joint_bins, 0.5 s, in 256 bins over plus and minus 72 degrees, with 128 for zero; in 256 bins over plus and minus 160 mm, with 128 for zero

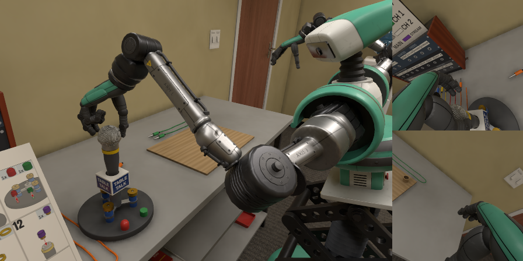R joints 62 118 -15 121 113 -74 21, 397 -376 300, 0 0 -100, 100 0 0, 96, tips 15 -12 123, 21 106 124, 4 106 125, -13 107 122, -28 104 102. L joints 59 78 -10 93 66 -92 24, 518 530 233, 0 -1 -100, -92 -39 1, 54, tips 17 -11 125, 24 -81 125, 6 -81 125, -10 -40 66, -21 -39 59. Torso joints 157. Base. Camera 21 890 496, 51 -76 -40, -82 -57 4

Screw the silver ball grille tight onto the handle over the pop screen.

127 128 128 128 128 128 128 255 128 128 128 128 128 128 128 128 128 128 128 128 128 128 128 121 174 102 135 170 164 128 139 128 127 128 128 128 128 128 128 128 128 128 128 128 128 128 129 128 128 128
